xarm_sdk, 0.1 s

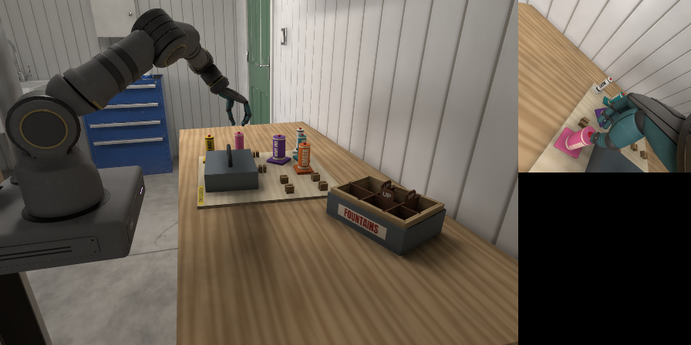R 459 382 130, 0 0 -100, 98 -19 0, 18, tips 13 24 105, 18 54 105, 3 54 106. Base. Camera 309 -610 370, 20 90 -39, 98 -22 -1
arm.set_servo_cartesian([458.5, 381.7, 129.8, -179.8, 0.1, 78.8])
arm.set_gripper_position(186)
arm.move_thumb(12.7, 24.2, 104.8)
arm.move_index(17.9, 54.3, 105.2)
arm.move_middle(3.4, 54.4, 105.5)
base.move(0.0, 0.0, 0.0)

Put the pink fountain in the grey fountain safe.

arm.set_servo_cartesian([459.0, 381.8, 130.1, -179.8, 0.0, 78.7])
arm.set_gripper_position(256)
arm.move_thumb(12.7, 19.2, 104.8)
arm.move_index(17.9, 59.3, 105.2)
arm.move_middle(3.4, 59.4, 105.5)
base.move(0.1, -0.1, 0.0)
